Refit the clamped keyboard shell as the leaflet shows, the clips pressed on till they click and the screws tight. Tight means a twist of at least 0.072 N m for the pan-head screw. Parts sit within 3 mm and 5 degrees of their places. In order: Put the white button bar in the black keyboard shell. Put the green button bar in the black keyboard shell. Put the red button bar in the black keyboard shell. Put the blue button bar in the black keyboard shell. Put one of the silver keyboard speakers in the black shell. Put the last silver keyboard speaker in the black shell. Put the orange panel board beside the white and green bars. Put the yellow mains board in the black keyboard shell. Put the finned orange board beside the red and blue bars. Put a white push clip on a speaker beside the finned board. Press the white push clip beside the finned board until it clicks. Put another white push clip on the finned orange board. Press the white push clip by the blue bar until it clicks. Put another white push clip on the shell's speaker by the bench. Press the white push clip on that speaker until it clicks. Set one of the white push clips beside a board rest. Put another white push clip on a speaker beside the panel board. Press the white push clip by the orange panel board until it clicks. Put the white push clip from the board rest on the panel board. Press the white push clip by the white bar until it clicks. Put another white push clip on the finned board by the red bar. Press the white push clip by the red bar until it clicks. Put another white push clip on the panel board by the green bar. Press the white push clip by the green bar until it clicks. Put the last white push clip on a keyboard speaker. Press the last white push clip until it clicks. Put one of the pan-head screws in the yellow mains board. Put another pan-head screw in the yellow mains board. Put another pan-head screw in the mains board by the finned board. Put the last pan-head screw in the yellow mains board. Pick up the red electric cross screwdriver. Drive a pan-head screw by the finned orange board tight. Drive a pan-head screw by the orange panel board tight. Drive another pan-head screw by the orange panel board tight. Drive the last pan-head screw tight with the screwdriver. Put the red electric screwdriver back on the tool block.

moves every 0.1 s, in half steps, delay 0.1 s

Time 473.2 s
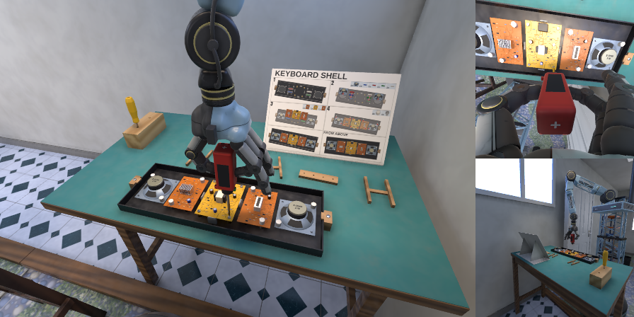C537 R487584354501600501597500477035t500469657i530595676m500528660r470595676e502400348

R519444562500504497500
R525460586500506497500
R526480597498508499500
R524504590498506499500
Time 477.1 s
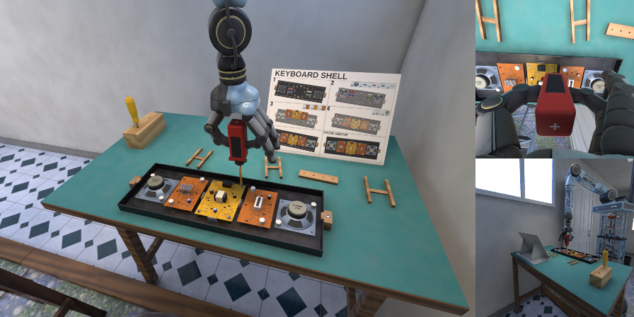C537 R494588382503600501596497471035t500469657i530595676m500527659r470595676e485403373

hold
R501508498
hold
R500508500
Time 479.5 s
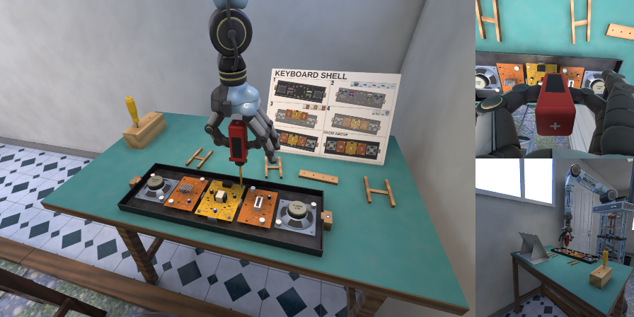C537 R494588382503600501596497472035t500469657i530595676m500528659r470595676e486404374

hold
hold
R498508496
hold
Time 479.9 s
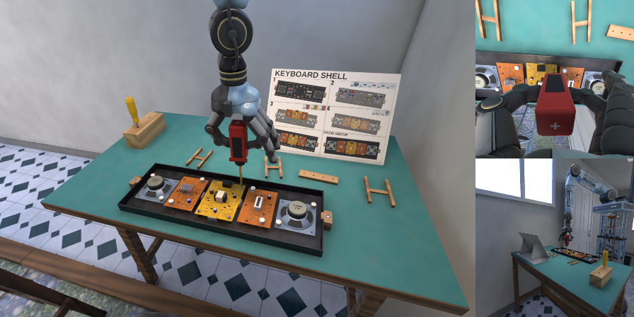C537 R494588382503600501596498473035t500469657i530595676m500528659r470595676e486404373

hold
hold
hold
R500504500500498500500
R500496500500492500500
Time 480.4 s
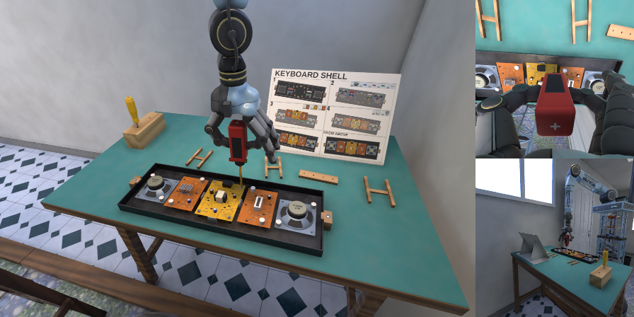C537 R494588382503600501596498473035t500469657i530595676m500528659r470595676e486404373

R498482499500494500500
R493466502
R475452508500504500500
R456450513500506500500
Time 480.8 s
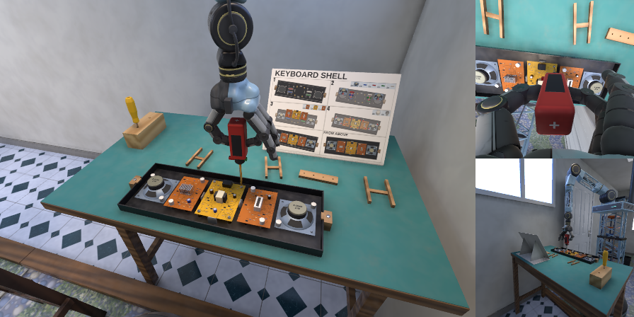C537 R493584382503600501597498477035t500469657i530595676m500528660r470595676e482398373

R438462519500506500500
R428480521499506502500
R434502520499506502500
R449520518
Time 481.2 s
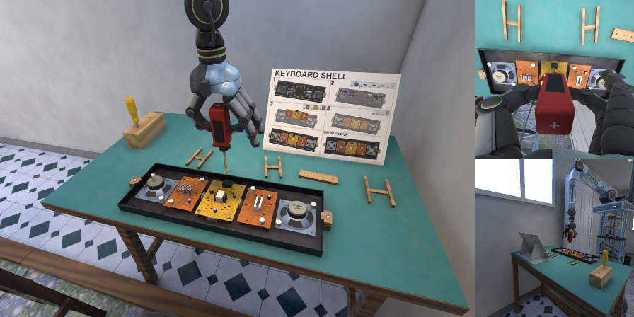C537 R479577386502600501596498473035t500469657i530595676m500528660r470595676e473393378

R470530509500502503500
R487528503
R497516500
hold
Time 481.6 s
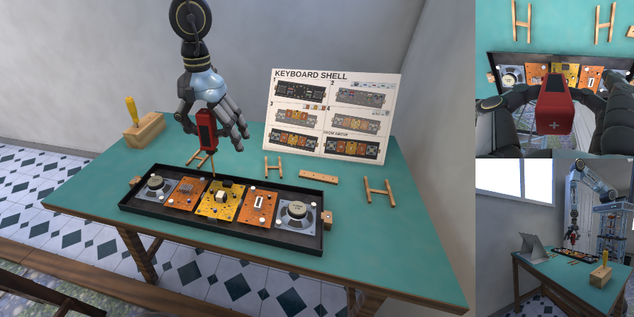C537 R473583388501600501596499471035t500469657i530595676m500528660r470595676e475399380

hold
R500498500
hold
R500504500
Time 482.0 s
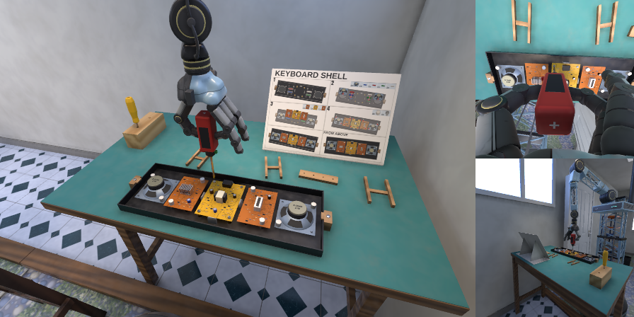C537 R473584388501600501596499471035t500469657i530595676m500528660r470595676e475399380

R497508500
R497510500
R500508500
R500508500
